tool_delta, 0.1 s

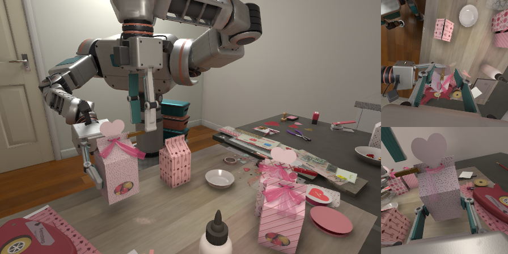R -168 277 435, 61 36 -70, -75 -1 -66, 72. L -110 154 480, 0 100 -1, 65 -1 -76, 60. Camera 1133, 1 33 94, 100 -3 0

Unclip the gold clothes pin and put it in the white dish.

R500500500500500501498 L502500500501501500470
